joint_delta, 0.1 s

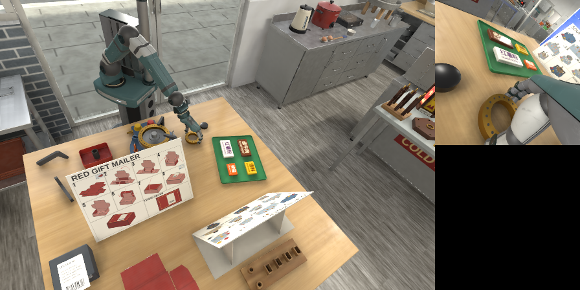R joints -78 33 96 14 0, 180 616 17, 0 0 -100, 21 98 0, 75, tips 16 2 125, 25 92 126, 6 92 125. Torso joints 475. Base. Camera 980 984 1007, -63 -17 -76, -41 90 13

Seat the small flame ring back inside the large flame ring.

R500499499501500485t502538495i498481500m500481498 B500500500
